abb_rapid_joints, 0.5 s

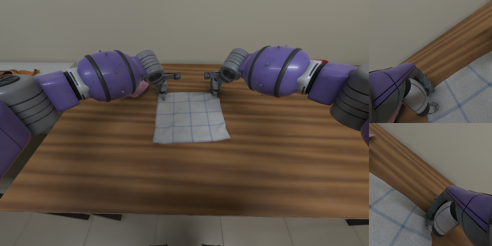R joints 113 29 -97 71 56 -50 54, 692 -132 13, 0 0 -100, 100 5 0, 5, tips 16 41 121, 21 59 123, 4 62 124, -13 61 121. L joints 108 25 -88 74 46 -61 63, 679 93 15, 0 0 -100, -100 -5 0, 23, tips 15 -28 124, 21 -65 125, 4 -66 125, -12 -67 121. Torso joints 343. Base. Head 0 52. Camera 184 0 436, 62 0 -78, 0 -100 0
T_ROB_R: MoveAbsJ [113.0,29.3,-97.0,70.8,56.0,-50.3,53.8], vmax, fine, tool0;
T_ROB_R: g_MoveTo 4.6;
T_ROB_R: Set_thumb [15.9,40.8,120.6];
T_ROB_R: Set_index [20.5,58.7,123.4];
T_ROB_R: Set_middle [3.9,62.1,123.6];
T_ROB_R: Set_ring [-12.9,61.1,121.3];
T_ROB_L: MoveAbsJ [107.9,25.2,-88.3,73.7,46.0,-61.3,62.7], vmax, fine, tool0;
T_ROB_L: g_MoveTo 22.7;
T_ROB_L: Set_thumb [15.0,-27.8,124.4];
T_ROB_L: Set_index [20.9,-65.3,125.2];
T_ROB_L: Set_middle [3.9,-65.6,125.1];
T_ROB_L: Set_ring [-12.4,-66.5,121.5];
Set_torso [343.1];
Set_base [0.0,0.0,0.0];
Set_head [0.0,51.7];

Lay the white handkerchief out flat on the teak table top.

T_ROB_R: MoveAbsJ [112.7,30.2,-97.2,72.8,55.1,-50.8,55.0], vmax, fine, tool0;
T_ROB_R: g_MoveTo 0.0;
T_ROB_R: Set_thumb [19.6,70.3,105.1];
T_ROB_R: Set_index [19.8,38.4,115.3];
T_ROB_R: Set_middle [4.9,49.8,119.7];
T_ROB_R: Set_ring [-12.9,56.3,121.3];
T_ROB_L: MoveAbsJ [107.5,25.9,-88.4,75.6,45.2,-62.0,63.8], vmax, fine, tool0;
T_ROB_L: g_MoveTo 0.0;
T_ROB_L: Set_thumb [17.7,-51.8,114.4];
T_ROB_L: Set_index [20.6,-51.1,120.1];
T_ROB_L: Set_middle [4.6,-55.6,122.4];
T_ROB_L: Set_ring [-12.4,-58.2,121.5];
Set_base [-0.1,-0.2,0.0];
Set_head [-0.1,51.7];
